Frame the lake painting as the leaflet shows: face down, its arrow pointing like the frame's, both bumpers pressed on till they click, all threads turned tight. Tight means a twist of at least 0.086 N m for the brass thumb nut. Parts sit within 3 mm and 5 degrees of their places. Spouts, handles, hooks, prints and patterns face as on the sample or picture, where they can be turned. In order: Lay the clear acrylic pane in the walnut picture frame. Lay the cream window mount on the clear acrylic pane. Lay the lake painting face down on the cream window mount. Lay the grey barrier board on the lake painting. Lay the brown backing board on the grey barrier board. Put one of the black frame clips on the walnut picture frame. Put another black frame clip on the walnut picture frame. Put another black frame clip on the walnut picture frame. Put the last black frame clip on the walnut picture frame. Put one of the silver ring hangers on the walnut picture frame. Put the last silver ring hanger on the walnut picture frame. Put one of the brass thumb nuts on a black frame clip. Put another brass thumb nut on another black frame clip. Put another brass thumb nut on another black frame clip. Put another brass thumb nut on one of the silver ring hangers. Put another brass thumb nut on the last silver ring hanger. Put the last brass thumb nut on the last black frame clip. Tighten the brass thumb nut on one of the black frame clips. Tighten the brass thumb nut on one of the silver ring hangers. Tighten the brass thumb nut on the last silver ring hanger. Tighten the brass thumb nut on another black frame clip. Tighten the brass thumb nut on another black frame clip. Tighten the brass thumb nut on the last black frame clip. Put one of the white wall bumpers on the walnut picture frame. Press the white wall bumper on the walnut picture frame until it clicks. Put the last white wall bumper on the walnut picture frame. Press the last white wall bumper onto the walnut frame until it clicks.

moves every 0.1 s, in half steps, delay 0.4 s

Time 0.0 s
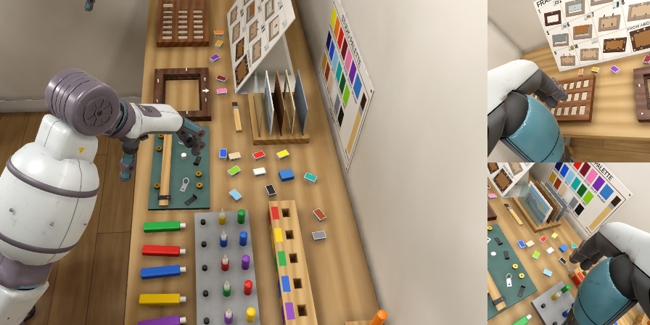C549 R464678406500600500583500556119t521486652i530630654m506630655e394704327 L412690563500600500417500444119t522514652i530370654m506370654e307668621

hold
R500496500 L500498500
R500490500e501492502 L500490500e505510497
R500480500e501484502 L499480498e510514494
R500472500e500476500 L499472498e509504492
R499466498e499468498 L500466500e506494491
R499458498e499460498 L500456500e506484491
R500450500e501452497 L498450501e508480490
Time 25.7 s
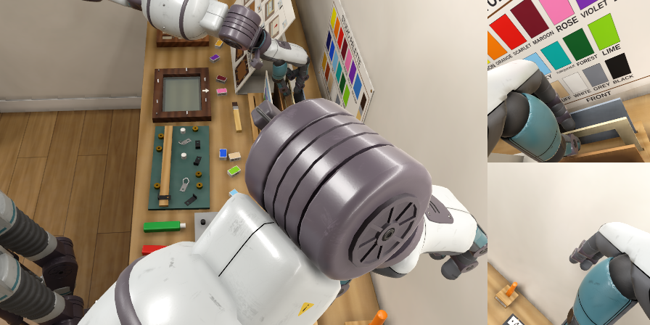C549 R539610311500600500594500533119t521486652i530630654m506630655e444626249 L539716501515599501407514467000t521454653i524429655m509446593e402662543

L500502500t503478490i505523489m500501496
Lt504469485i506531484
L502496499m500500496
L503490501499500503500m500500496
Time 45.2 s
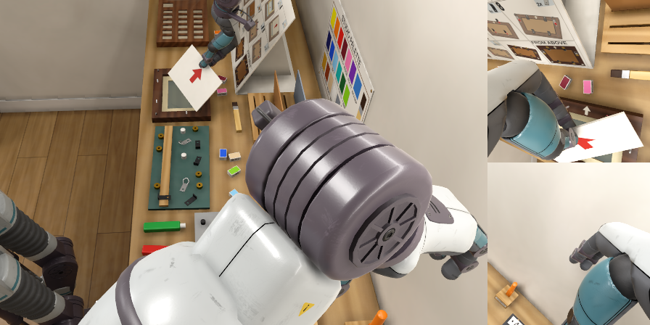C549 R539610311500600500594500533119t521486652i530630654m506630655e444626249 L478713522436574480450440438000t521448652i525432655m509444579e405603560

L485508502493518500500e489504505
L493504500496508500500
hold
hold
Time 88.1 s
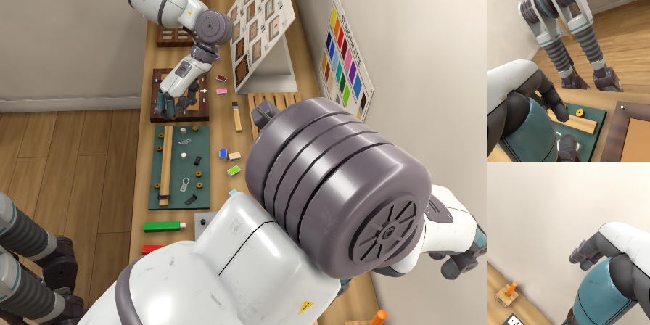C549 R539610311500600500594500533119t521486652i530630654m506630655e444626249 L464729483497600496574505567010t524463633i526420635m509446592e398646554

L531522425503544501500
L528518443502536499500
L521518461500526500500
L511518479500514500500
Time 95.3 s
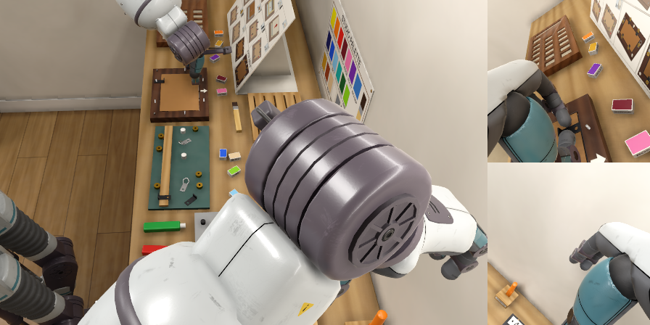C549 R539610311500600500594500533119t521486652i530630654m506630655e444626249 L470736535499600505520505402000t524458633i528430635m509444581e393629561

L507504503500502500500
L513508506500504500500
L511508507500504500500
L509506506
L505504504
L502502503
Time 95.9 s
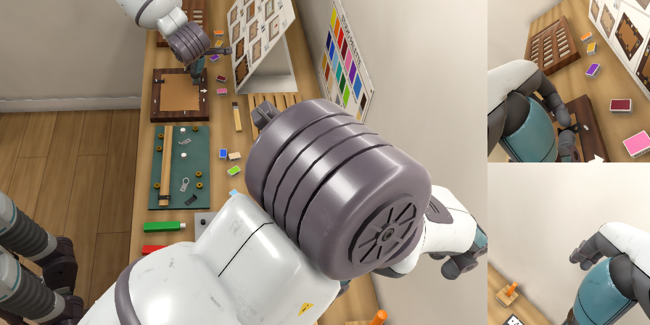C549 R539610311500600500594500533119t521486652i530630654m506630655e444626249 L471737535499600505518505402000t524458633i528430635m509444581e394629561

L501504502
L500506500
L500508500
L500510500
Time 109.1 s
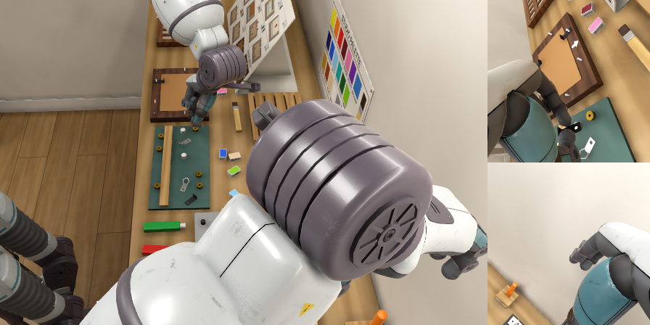C549 R539610311500600500594500533119t521486652i530630654m506630655e444627249 L471728487471593478526486404000t525456634i527429636m509445581e428615544

L497532560521502480500
L504534540513500487500
L505528520507500493500
L501518506
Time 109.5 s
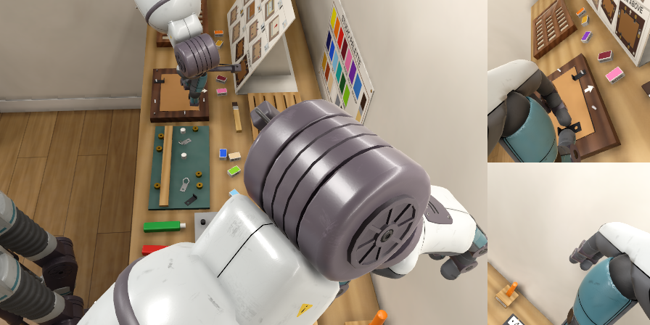C549 R539610311500600500594500533119t521486652i530630654m506630655e444626249 L470729507493600499520500402000t525456634i527429636m509445581e419612552

hold
hold
L500500500
hold
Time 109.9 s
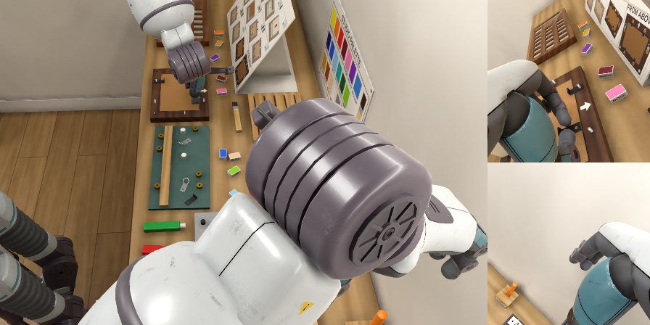C549 R539610311500600500594500533119t521486652i530630654m506630655e444626249 L471735513498600505520505402000t525456634i527429636m509445581e418615552

L503502501
L507504500
L513508502
L515508502
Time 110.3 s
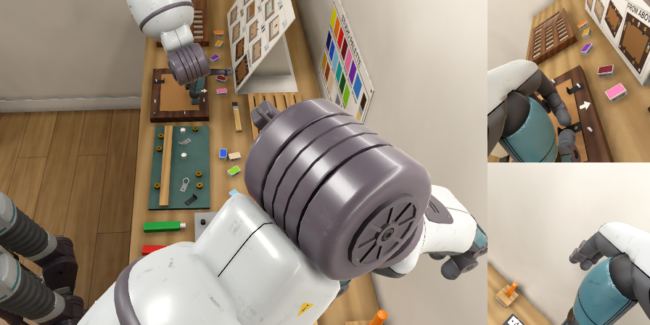C549 R539610311500600500594500533119t521486652i530630654m506630655e444626249 L470735513499600505520505402000t525456634i527429636m509445581e418615552

L511508503
L506506501
hold
L500504500
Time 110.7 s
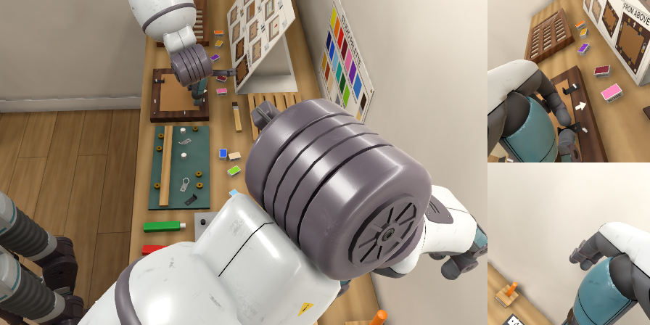C549 R539610311500600500594500533119t521486652i530630654m506630655e444626249 L473737514499600505520505402000t525456634i527429636m509445581e419616551

L500506500
L500510500
L500510500
L500512500
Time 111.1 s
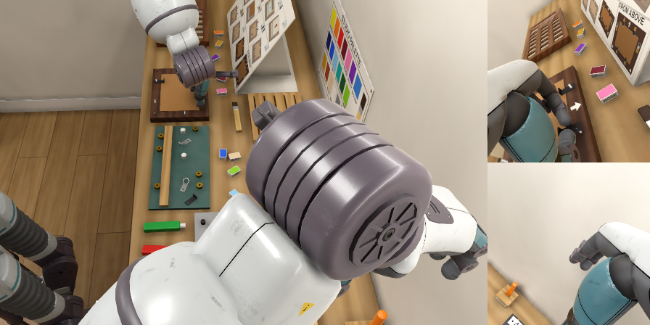C549 R539610311500600500594500533119t521486652i530630654m506630655e444626249 L474738514499600505520505402000t525456634i527429636m509445581e420617550

L500510500t500497499i500503499
L500506500t500499500i500501500
Lt500501500i500499500
hold
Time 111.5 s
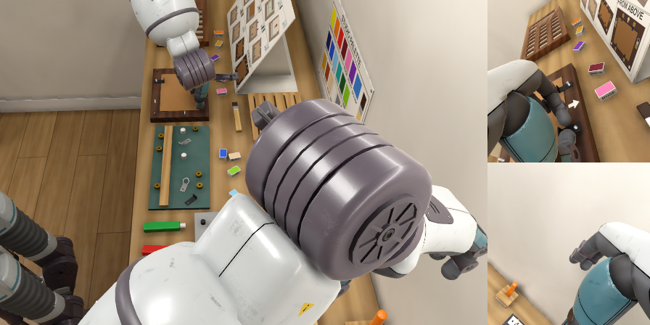C549 R539610311500600500594500533119t521486652i530630654m506630655e444626249 L474740514499600505520505402000t525456634i527429636m509445581e420618550

Lt500502500i500498500
Li500498500
Lt500504500i499496500
Lt500505500i499496500
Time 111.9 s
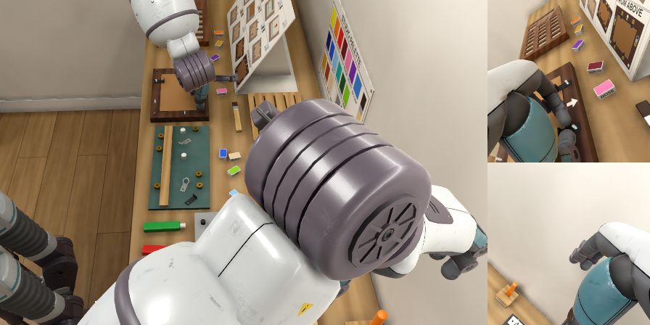C549 R539610311500600500594500533119t521486652i530630654m506630655e444626249 L474741514499600505520505402000t524456634i527428636m509445581e420618549

hold
Li500499500
L500500500t500502501
L500494500
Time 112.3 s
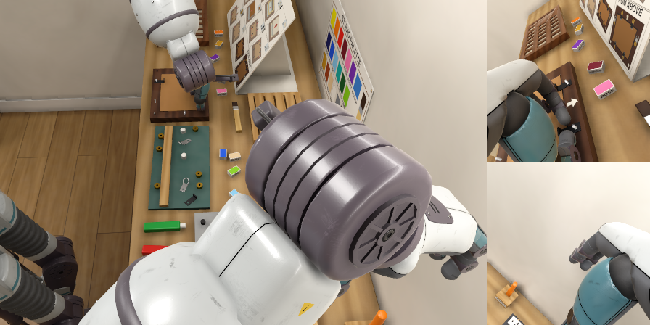C549 R539610311500600500594500533119t521486652i530630654m506630655e444626249 L474741514499600505520505402004t524459633i527425635m509445581e420618550

L500486500
L494478499t500498500m500500503
L489474497m500500507
L486480497t500497499m500500508
L486488497m500500507
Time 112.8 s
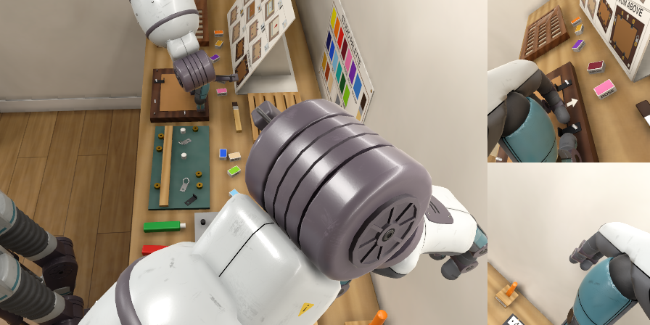C549 R539610311500600500594500533119t521486652i530630654m506630655e444626249 L474740514499600505520505402008t524463634i527424635m509445581e420618550

Lm499500505
hold
hold
Lm500500501
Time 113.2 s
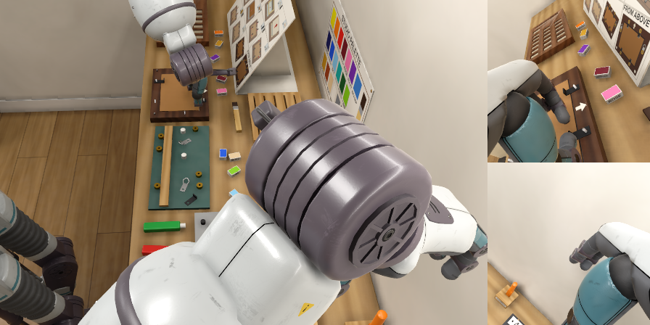C549 R539610311500600500594500533119t521486652i530630654m506630655e444626249 L471735513499600505520505402005t524460633i527424635m509445588e418615552

L499498498500502500500
L501492494500508500500e508488498
L505484490501514502500e510480496
L510468482502526503500
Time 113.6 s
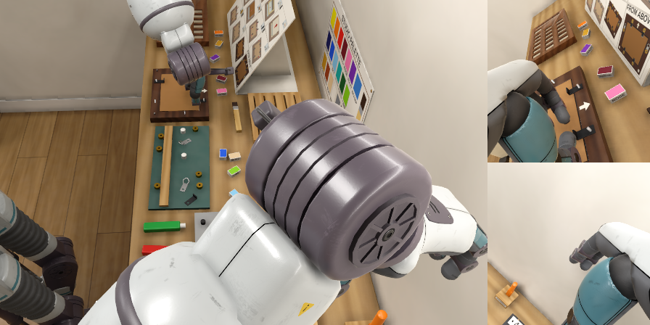C549 R539610311500600500594500533119t521486652i530630654m506630655e444626249 L471735513499600505520505402004t524460633i527424635m508446592e418615552

L514454473503538505500
L517446463502546508500
L520440460502552508500
L522438459503554512500e496468505
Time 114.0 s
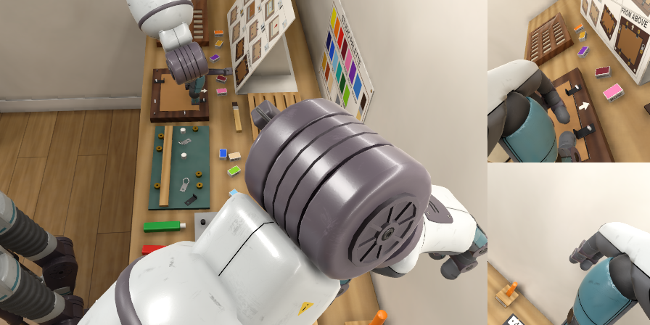C549 R539610311500600500594500533119t521486652i530630654m506630655e444626249 L472732512498600505512506401004t524459633i527424635m508446593e419611551

L520442457504554514500e497472502
L522444456502554515500
L528442454502554518500
L527448453500552519500
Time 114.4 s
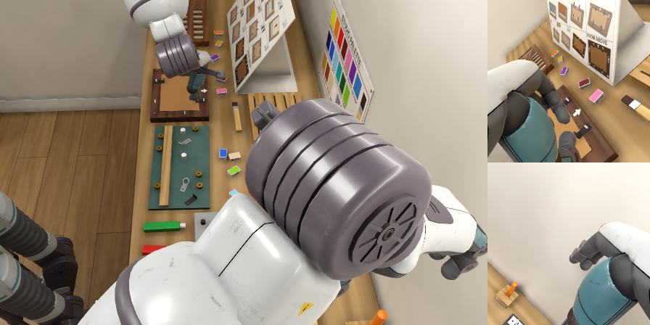C549 R539610311500600500594500533119t521486652i530630654m506630655e444626249 L475720504495599509475507404004t524459633i527424635m508446593e421602551

L527452448500552519500e504466495
L530454446497552518500e498484501
L533460447495552519500
L535468443492554517500
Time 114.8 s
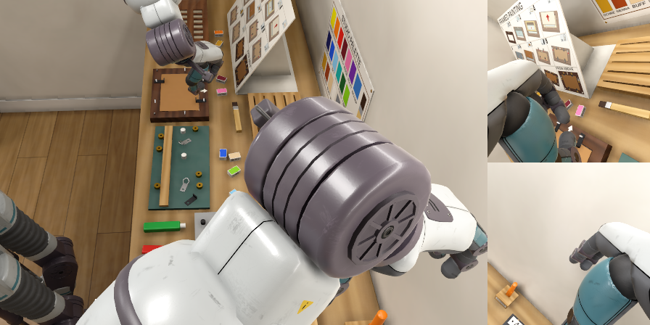C549 R539610311500600500594500533119t521486652i530630654m506630655e444626249 L480708494487598515438504422004t524459633i527424635m508446593e423591549

L537478438491554515500
L535494434487552513500
L532508433484552512500
L526522439482552509500
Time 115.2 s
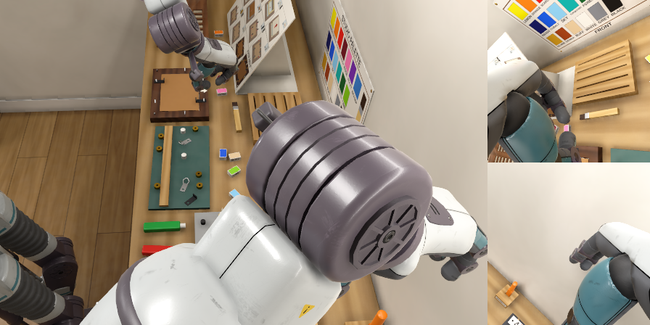C549 R539610311500600500594500533119t521486652i530630654m506630655e444626249 L486698482480596520412492453004t524459633i527424635m508446593e425586547

L520536441482552504500
L513548445479552501500e504530500
L507554446477552497500e502534503
L500558451476550496500e497542507
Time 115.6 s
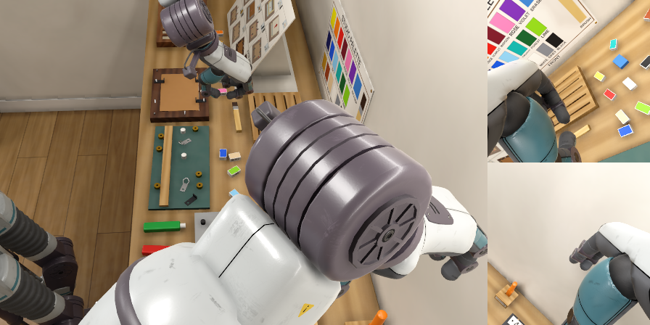C549 R539610310500600500594500533119t521486652i530630654m506630655e444626249 L493698468478595521402480492004t524459633i527424635m508446593e428585544

L490566452477550493500e497548507
L484564456478550490500e496546505
L472566454479548489500
L462566450482542490500
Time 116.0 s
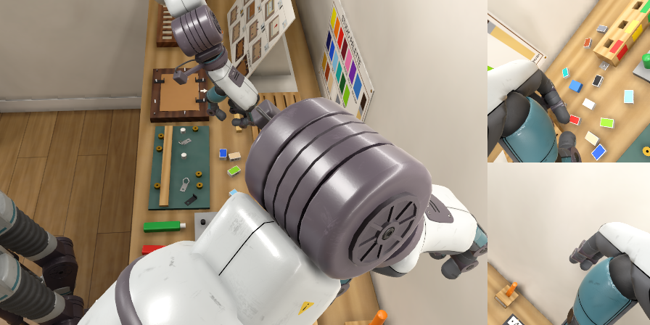C549 R539610311500600500594500533119t521486652i530630654m506630655e444626249 L496708455485598515408480534004t524459633i527424635m508446593e430592543

L456564447484534489500
L449560444487524490500
L444554447490514492500
L452542457494506494500
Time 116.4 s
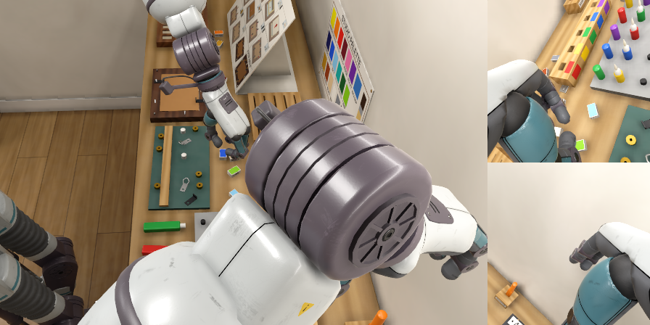C549 R539610311500600500594500533119t521486652i530630654m506630655e444626249 L492721444495600505426493567004t524459633i527424635m508446593e431602543

L465534470497502495500e470578509
L480524482e472560508
L489518493e480540505
hold
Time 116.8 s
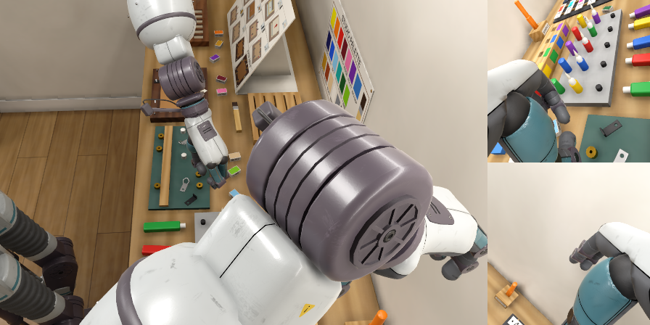C549 R539610311500600500594500533119t521486652i530630654m506630655e444626249 L481733432501600497438503579004t524459633i527424635m508446593e427620544

hold
hold
hold
L499504498500496500500
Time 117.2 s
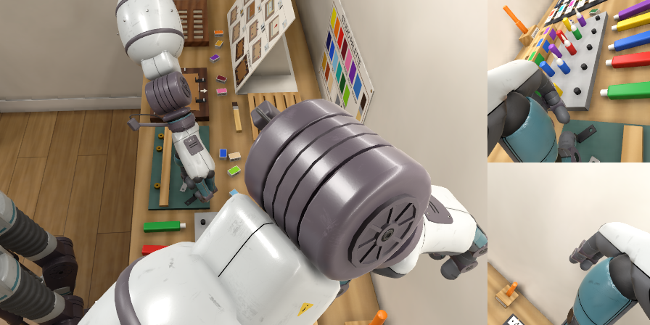C549 R539610311500600500594500533119t521486652i530630654m506630655e444626249 L477737429503600496439505579004t524459633i527424635m508446593e423629545

L494510494500490500500
L490516492500486500500
L489518493500486500500
L492520495500488500500
L496520498
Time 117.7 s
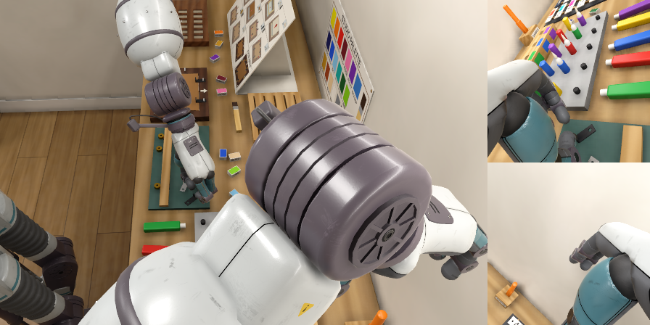C549 R539610311500600500594500533119t521486652i530630654m506630655e444626249 L477738429503600496437505577004t524459633i527424635m508446593e421632546

L499520498
L502518499
L500512500
L498510501
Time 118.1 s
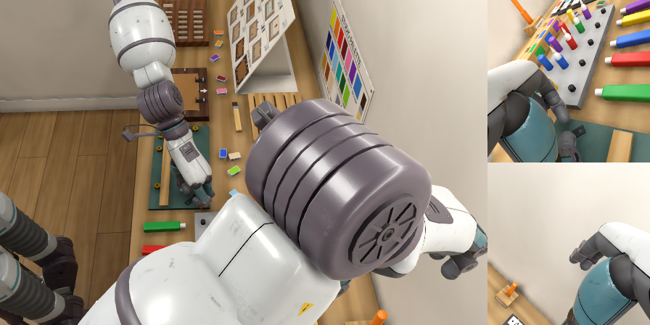C549 R539610311500600500594500533119t521486652i530630654m506630655e444626249 L475742427503600496430505571004t524459633i527424635m508446593e417641545

hold
L500510500t500501501
Lt500499500i500502500m500500499
L498508501t500498500i500503499m500501496
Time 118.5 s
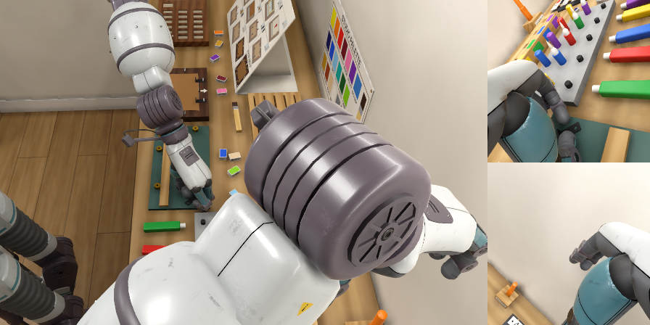C549 R539610311500600500594500533119t521486652i530630654m506630655e444626249 L475744427504600496430505571004t524459632i527424635m508446593e417642545

L498504501
L500500500t500498500m500500496
Lt500498500m500500496
Li500501500m500500496
Lt500498500m500500496
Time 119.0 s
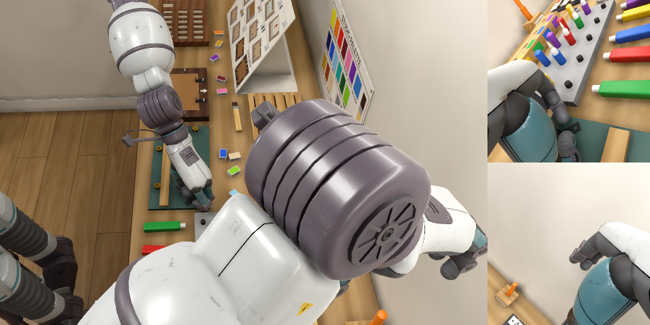C549 R539610311500600500594500533119t521486652i530630654m506630655e444626249 L475744427503600496430505571002t524458632i527426634m508446590e417642545

Li500501500m500500496
Li500501500
Lt500498500i500502500m500499497
hold
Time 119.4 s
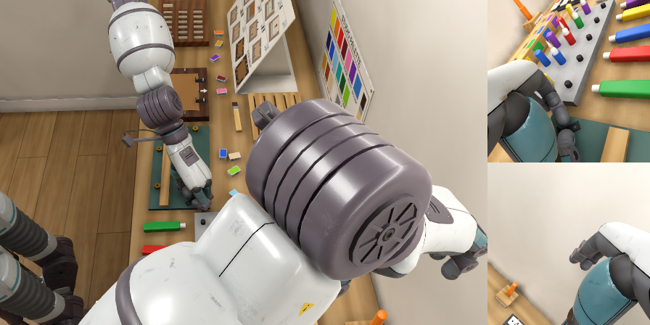C549 R539610311500600500594500533119t521486652i530630654m506630655e444626249 L475744427503600496430505571000t524457632i527427634m508446585e417642545

hold
hold
Lt501497499i501503499
hold
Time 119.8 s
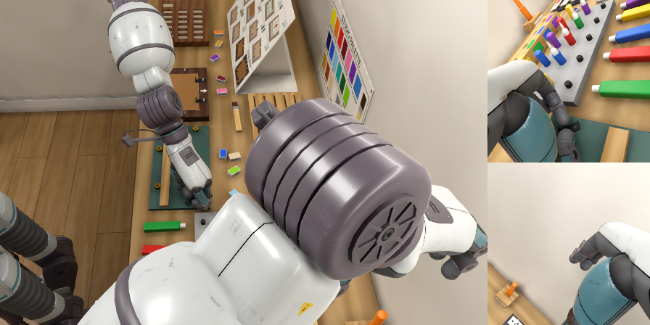C549 R539610311500600500594500533119t521486652i530630654m506630655e444626249 L475744427504600496430505571000t524456632i527428635m508445581e417642545

hold
L500500500
L500496500
L501486502
L501476506
L502470522498498501500
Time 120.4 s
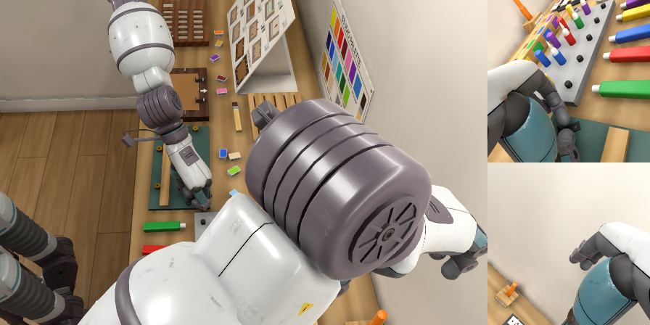C549 R539610311500600500594500533119t521486652i530630654m506630655e444626249 L475744427504600496430505571000t524456632i528428635m508445581e417642545

L502468541494498501500
L502468564489494502500
L501468586486486504500
L499472597481476507500
